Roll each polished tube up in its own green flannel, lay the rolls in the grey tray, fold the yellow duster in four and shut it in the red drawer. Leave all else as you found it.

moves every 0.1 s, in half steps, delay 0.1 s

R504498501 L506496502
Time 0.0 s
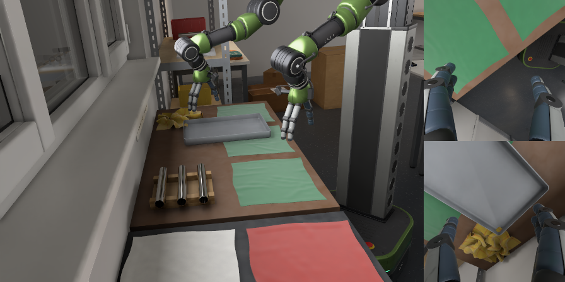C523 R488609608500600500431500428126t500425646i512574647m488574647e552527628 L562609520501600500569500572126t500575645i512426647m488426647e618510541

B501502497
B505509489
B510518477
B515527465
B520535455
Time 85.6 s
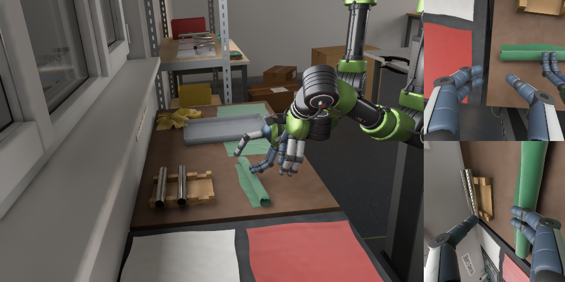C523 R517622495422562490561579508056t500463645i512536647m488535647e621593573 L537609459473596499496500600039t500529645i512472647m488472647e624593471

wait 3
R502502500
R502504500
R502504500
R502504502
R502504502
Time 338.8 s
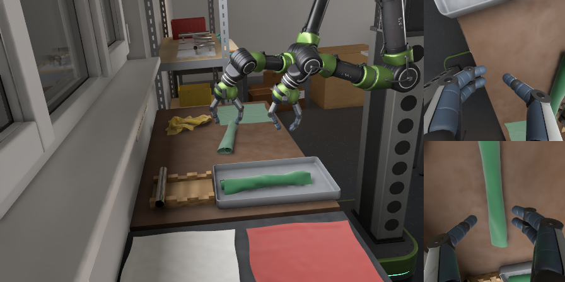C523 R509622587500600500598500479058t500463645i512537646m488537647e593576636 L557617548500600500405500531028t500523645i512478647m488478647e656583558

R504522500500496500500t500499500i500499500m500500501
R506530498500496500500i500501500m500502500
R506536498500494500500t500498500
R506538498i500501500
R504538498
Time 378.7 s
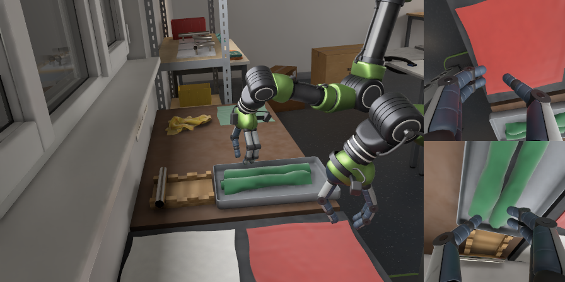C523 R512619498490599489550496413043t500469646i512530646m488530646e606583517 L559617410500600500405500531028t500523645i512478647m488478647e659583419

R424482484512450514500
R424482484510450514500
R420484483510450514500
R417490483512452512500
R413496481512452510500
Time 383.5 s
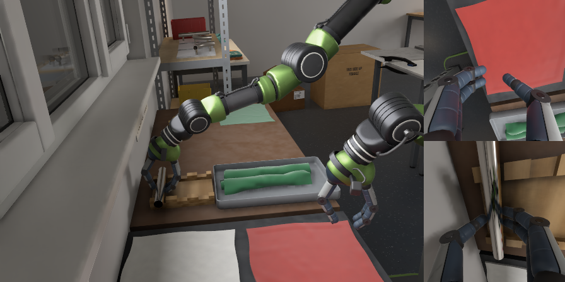C523 R452633487478598499597522503024t500480646i512521647m488522647e562555508 L559617410500600500405500531028t500523645i512478647m488478647e659583419

Rt500503499i500496499m500496499
Rt500508496i500491497m500491497
Rt500513494i500485495m500487496
Rt500515494m500487496
Ri500486495
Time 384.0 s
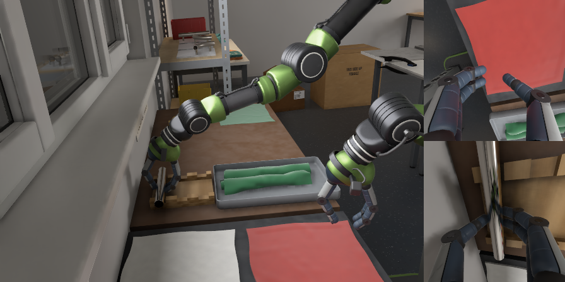C523 R452633487478598499597522503020t500483645i512519647m488520646e562555508 L559617410500600500405500531028t500523645i512478647m488478647e659583419

hold
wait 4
R504494500
hold
hold
hold
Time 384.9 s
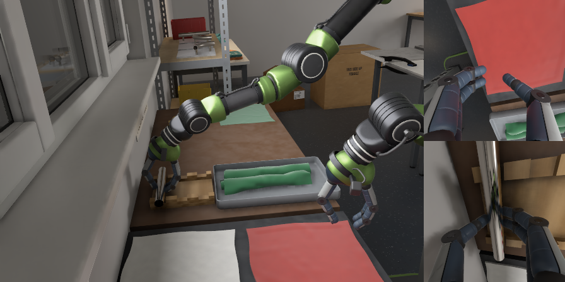C523 R452632487478598499597522503019t500483645i512519647m488520646e562555508 L559617410500600500405500531028t500523645i512478647m488478647e659583419

R502496500
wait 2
R502492500
R504488500
R504480500
R504472500
R504464500
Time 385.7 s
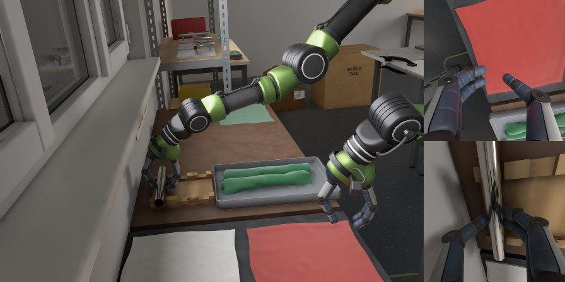C523 R452631487478598499597522504019t500483645i512519647m488520646e563556508 L559617410500600500405500531028t500523645i512478647m488478647e659583419

R506458500
R512456498
R520456495500500498500
R536462487502500496500
R555466478502500494500
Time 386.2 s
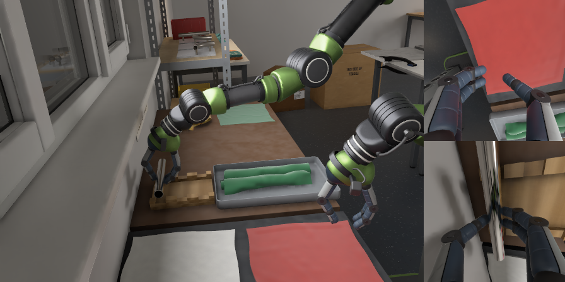C523 R454624486478598499598522503019t500483645i512519647m488520646e567560509 L559617410500600500405500531028t500523645i512478647m488478647e659583419

R573472466500500492500
R589476461500500490500
R598480455500500488500
R602482453500500488500
R604482451500500488500
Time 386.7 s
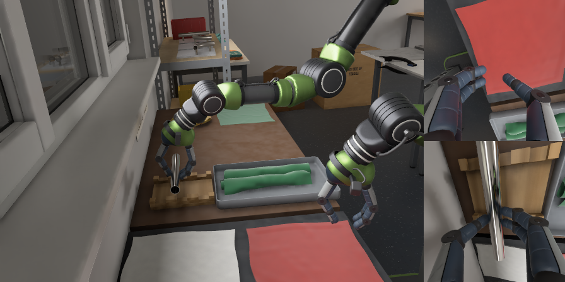C523 R469619480484599499599516504019t500483645i512519647m488520646e579569508 L559617410500600500405500531028t500523645i512478647m488478647e659583419

R604484451500500488500
R606486449502500488500
R606488447502500488500
R608492444500502488500
R608494438500502490500
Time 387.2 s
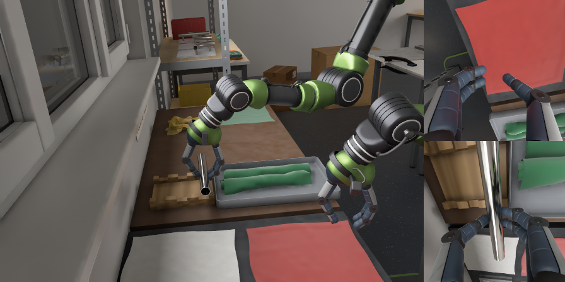C523 R489616470491600500599509504019t500483645i512519646m488520646e590575506 L559617410500600500405500531028t500523645i512478647m488478647e659583419

R610498432500504490500
R612500430500504492500
R612500428500504492500
R612502430500504492500
R604502435
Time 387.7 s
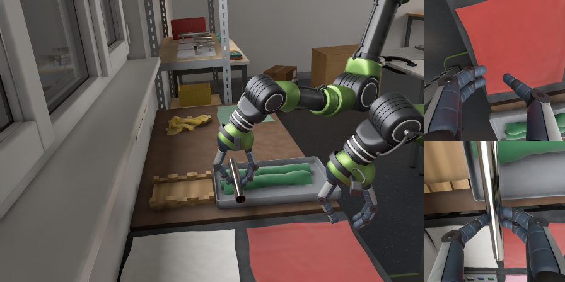C523 R510616456496600500600504501019t500483645i512519647m488520646e600579504 L559617410500600500405500531028t500523645i512478647m488478647e659583419

R592502441500502494500
R574500454500502496500
R553500468
R533498481
hold
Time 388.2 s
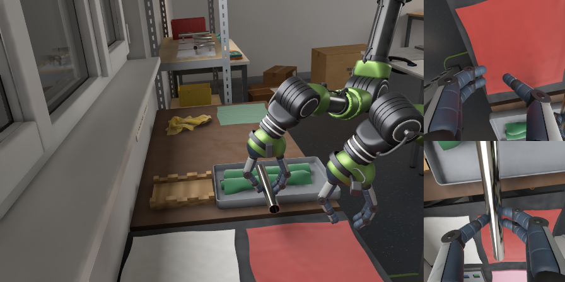C523 R525617446499600501600501500019t500483645i512519646m488520646e606580503 L559617410500600500405500531028t500523645i512478647m488478647e659583419

hold
R504498500500500498500
hold
hold
hold
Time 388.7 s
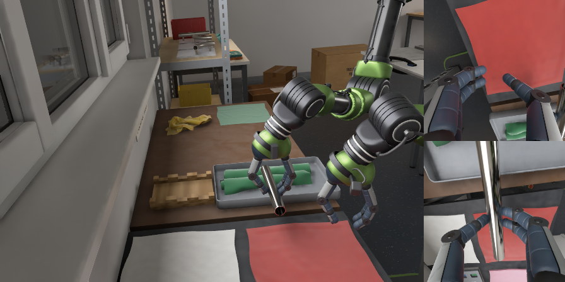C523 R526617446500600501600500500019t500483645i512519646m488520646e606580503 L559617410500600500405500531028t500523645i512478647m488478647e659583419

B500497500
B500493500
B500487500
B500481500
B500475500
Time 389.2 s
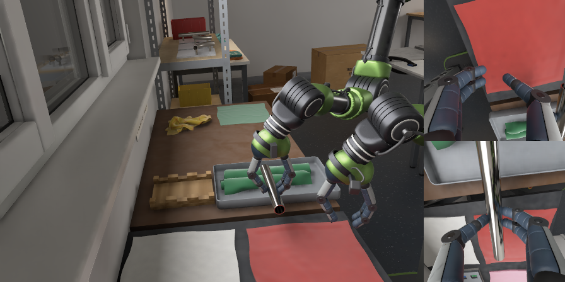C523 R526617449500600501600500500019t500483645i512519646m488520646e606580508 L559617413500600500405500531028t500523645i512478647m488478647e658583424

B499470500
B499465500
R502496502 B500460500
B500455500
B499451500
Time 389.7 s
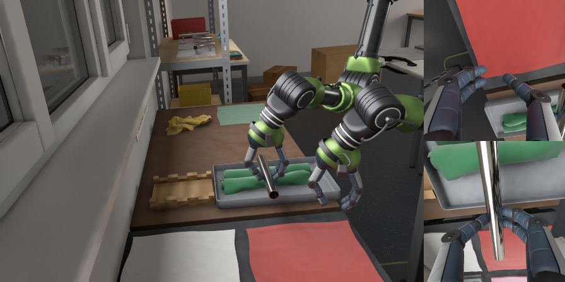C523 R526617467500600501600500500019t500483645i512519646m488520646e605580527 L559617431500600500405500531028t500523645i512478647m488478647e658583444

B499447499
B500443499
B500439500
B499435500
Rt500513495i500485495 B499433500
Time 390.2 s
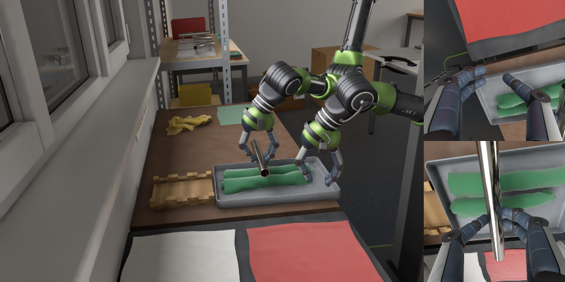C523 R525617497500600501600500500019t500483645i512519646m488520646e604580558 L558617461500600500405500531028t500523645i512478647m488478647e657583474

B499430500
B499428500
B499426499
B500425499
B500424500
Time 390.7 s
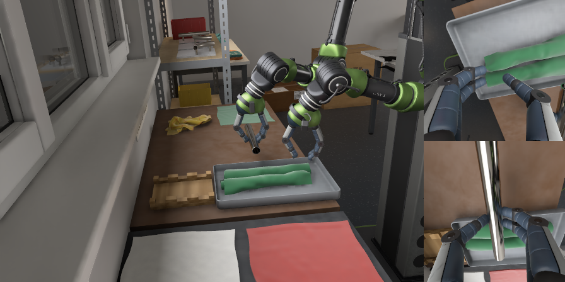C523 R524617535500600501600500500019t500483645i512519646m488519646e604580596 L557617499500600500405500531028t500523645i512478647m488478647e656583512

B499424500
B499423500
B499423500
B499424500
B499426499
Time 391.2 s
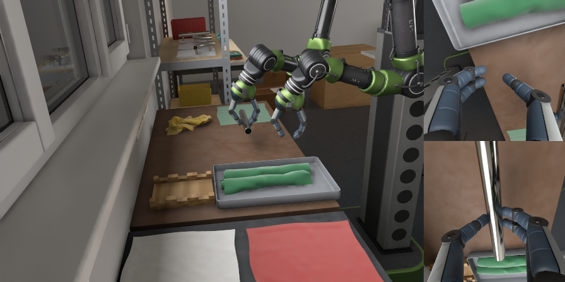C523 R523617575500600501600500500019t500483645i512519646m488519646e603580636 L556617540500600500405500531028t500523645i512478647m488478647e656583553

B499427499
B499429500
B500431500
B500434500
B499437500
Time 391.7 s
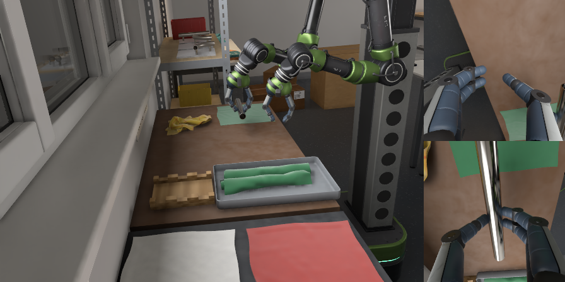C523 R523617613500600501600500499019t500483645i512519646m488519646e602580673 L555617577500600500405500531028t500523645i512478647m488478647e655583590

B499441500
B500445500
B500448500
B499452499
B499457499
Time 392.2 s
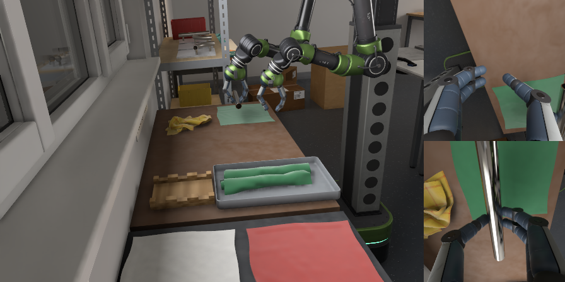C523 R522617643500600501600500499019t500483645i512519646m488519646e602580702 L555617607500600500405500531028t500523645i512478647m488478647e654583619

B500463500
B500468500
B499473500
B499478500
B500483500
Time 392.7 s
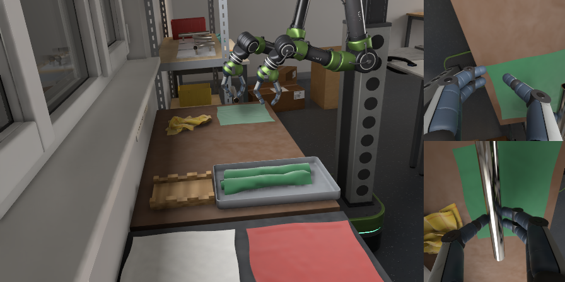C523 R522617661500600501600500499019t500483645i512519646m488519646e601580718 L554617625500600500405500531028t500523645i512478647m488478647e654583635

B500488500
hold
hold
hold
hold
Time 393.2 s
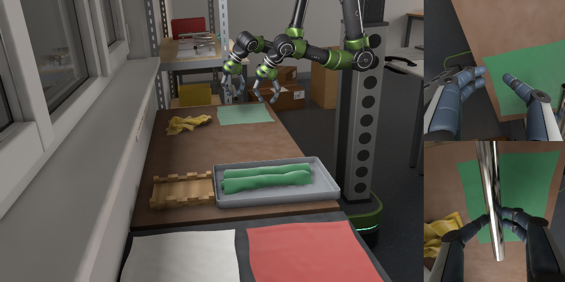C523 R522617665500600501600500499019t500483645i512519646m488519646e601580722 L554617629500600500405500531028t500523645i512478647m488478647e654583638

hold
hold
R508500502
R516506496
R528514491
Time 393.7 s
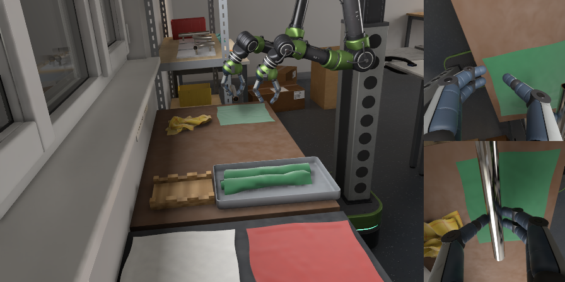C523 R522617665500600501600500499019t500483645i512519646m488519646e602580722 L554617629500600500405500531028t500523645i512478647m488478647e654583638

R540522485500498500500
R552530483
R561536480498498500500
R563540480498498500500
R563540480
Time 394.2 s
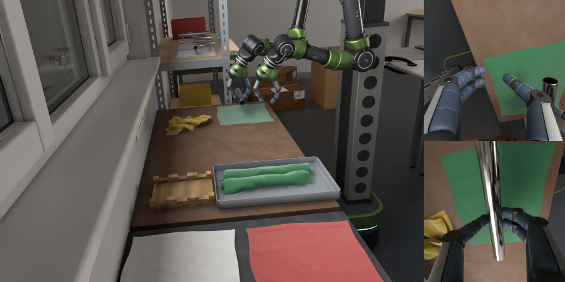C523 R530623662500600501600500500019t500483645i512519646m488519646e607582724 L554617629500600500405500531028t500523645i512478647m488478647e654583638

R555538481
R546536485
R534534491
R526530493
R520528497
